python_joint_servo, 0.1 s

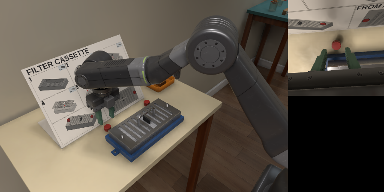R joints -22 54 52 0 74 25, 686 188 916, 0 0 -100, -4 -100 0, 42. Torso joints 414. Base. Camera 155 560 1496, 54 -59 -60, -74 -67 0
arm.servo_j([-0.392, 0.938, 0.914, -0.001, 1.293, 0.429])
arm.gripper.move(0.042)
torso.move(0.414)
base.move(0.000, 0.000, 0.000)

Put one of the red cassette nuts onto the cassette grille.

arm.servo_j([-0.390, 0.941, 0.920, 0.002, 1.280, 0.430])
